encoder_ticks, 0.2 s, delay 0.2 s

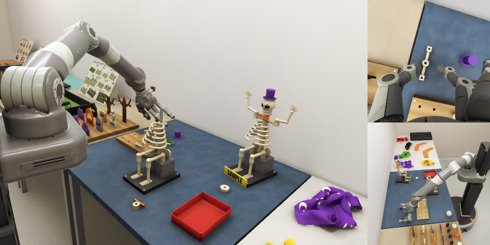R joints -59 70 -29 63 17 33 93, 680 522 87, 43 13 -89, 38 -93 5, 37, tips 0 -32 176, 30 125 157, 0 28 178, -30 122 160. Torso joints 834. Base. Camera -13 -755 636, 54 76 -37, 82 -56 5
1373,2848,1713,2768,2240,2425,3101,37,0,-32,176,30,125,157,0,28,178,-30,122,160,834,0,0,2048

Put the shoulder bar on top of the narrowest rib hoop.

1372,2900,1703,2723,2253,2404,3136,37,0,-31,176,30,125,157,0,28,178,-30,125,156,834,0,0,2048
